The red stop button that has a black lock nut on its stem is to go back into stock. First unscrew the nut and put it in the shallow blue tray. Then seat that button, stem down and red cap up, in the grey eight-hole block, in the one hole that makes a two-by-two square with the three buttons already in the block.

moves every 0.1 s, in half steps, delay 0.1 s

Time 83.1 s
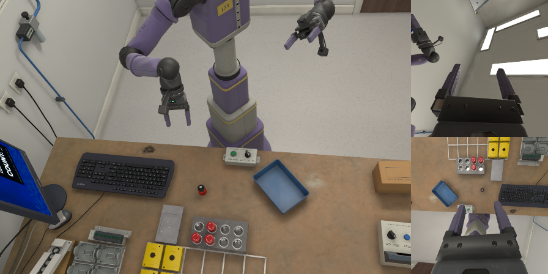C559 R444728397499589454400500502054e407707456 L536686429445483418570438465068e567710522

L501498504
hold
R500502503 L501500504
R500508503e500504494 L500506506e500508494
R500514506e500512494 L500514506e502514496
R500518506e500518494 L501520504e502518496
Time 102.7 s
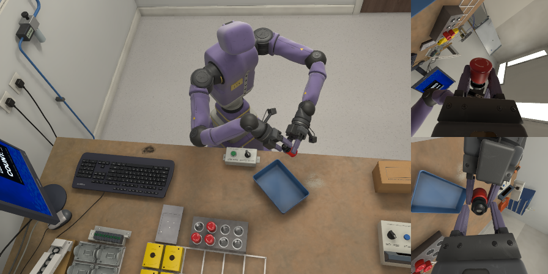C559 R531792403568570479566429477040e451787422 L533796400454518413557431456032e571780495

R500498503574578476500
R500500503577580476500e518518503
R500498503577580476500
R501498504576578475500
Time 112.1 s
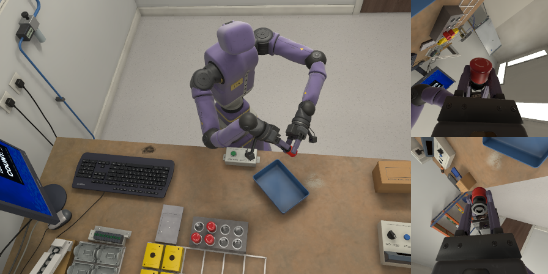C559 R530791404568570479443568546029e461798425 L533796400454518413557431456032e571781495

R498498504425422523500
R498498504423422524500
R498498504423422524500
R498498504423422524500
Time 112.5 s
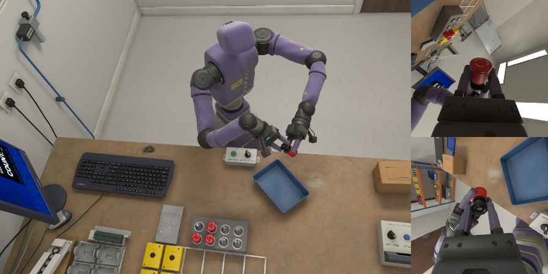C559 R530791404568570478428559464029e457794423 L533796400454518413557430456032e571781496

R498498501423422524500
R498498501425422523500
R498498504425422523500
R498496504423422524500
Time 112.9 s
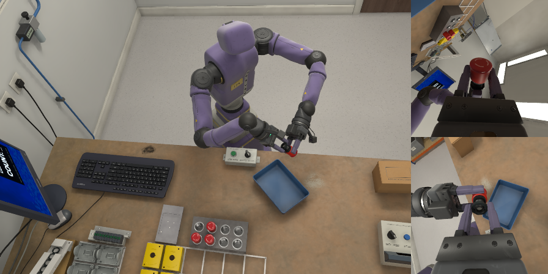C559 R530791404568570479463508408029e454791422 L533796400454518413557430456032e571781495

R498498504423422524500
R498498501423420524500
R497498503423420524500
R497496503425422523500
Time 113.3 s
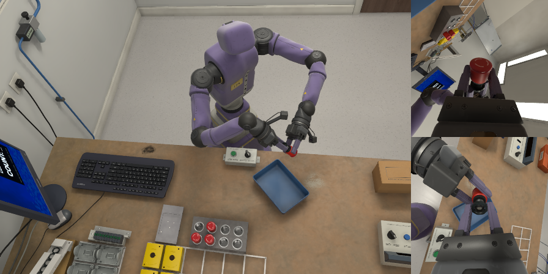C559 R530791404568570479525451416029e452788422 L533796400454518413557430456032e571780495

R498496504425422523500
R500496503423422524500
R498498504423422524500
R498498504423422524500
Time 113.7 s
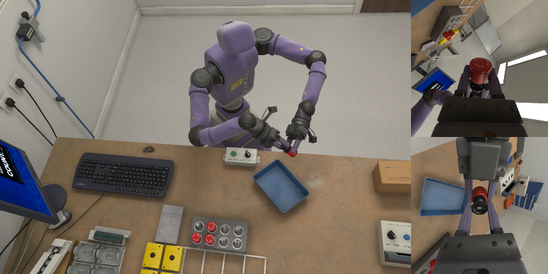C559 R530790404568570478569429485029e450786422 L533796400455518413557430456032e571780495

R498496504423422524500
R500496503426422524500
R498498501429426522500
R497498503439438518500
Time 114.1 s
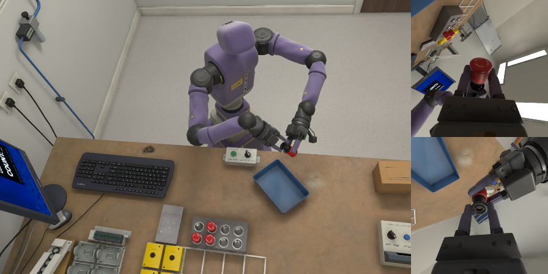C559 R530790404568570479565457563029e449784422 L533796400455518413557431456032e571780495

R498496504464464510500
R500498503487488503500
R500498503
R500498503500500500500
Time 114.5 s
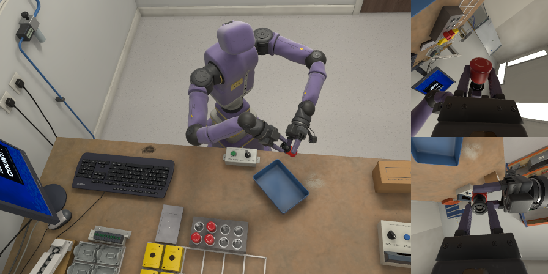C559 R529790404568570478544485589029e448783422 L533796400455518413557431456032e571780495

hold
R500498503500500500511
hold
hold
hold
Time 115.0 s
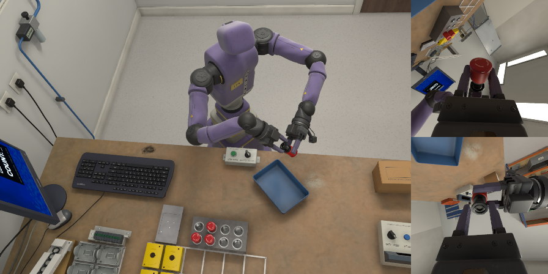C559 R530790404568570479544485589039e448783422 L533796400455518413557431456032e571780495

R498498504504504499500
R498498504525526492500
R501498504548550485500
R501498504562564481500
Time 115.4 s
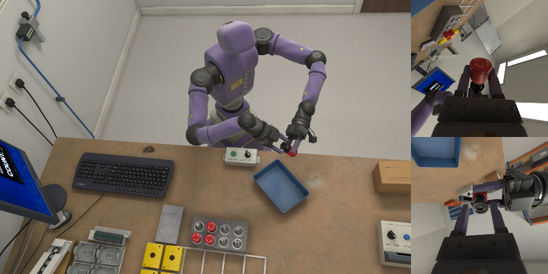C559 R529790404568570479551476583040e448783422 L533796400454518413557431456032e571781495

R500500503568572478500
R500500503570572477500
R498498504570572477500
R498498504570574477500
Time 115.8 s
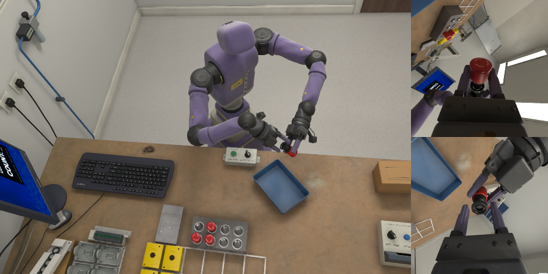C559 R530790404568570479573437525040e449785422 L533796400454518413557431456032e571781495

R501498504570574477500e514518501
R501498504571572478500
R500500503571572478500
R500500503570572477500
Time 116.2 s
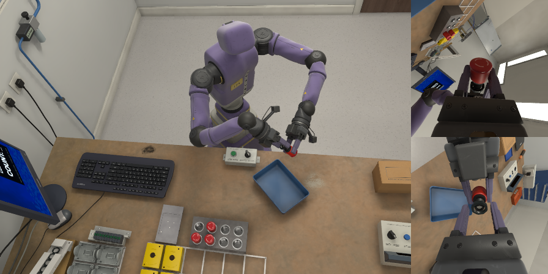C559 R529790404568570479553433449040e451787422 L533796400454518413557431456032e571781495

R500498503570574477500
R498498504571574478500
R500498503570572477500
R500498503570572477500
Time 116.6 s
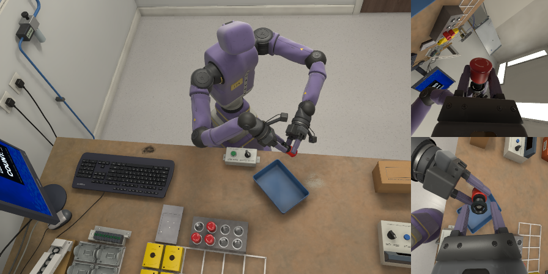C559 R529790404568570479500471404040e452790422 L533796400454518413557431456032e571780495

R498498504571574478500
R501498504571574478500
R501500504568572478500
R500500503570572477500
